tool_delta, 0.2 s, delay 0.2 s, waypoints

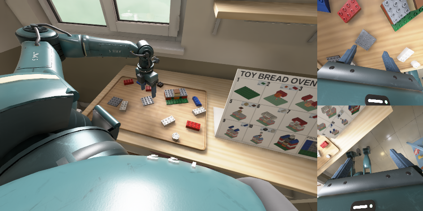R 438 166 33, 0 100 0, 77 0 -64, 110. L -54 400 464, 1 100 0, 69 -1 -72, 76. Base. Head 40 48. Camera 495, 0 74 67, 100 0 0

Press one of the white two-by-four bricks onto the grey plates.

R500500500500500500500 L405446511499499573500 B500500500 E499500
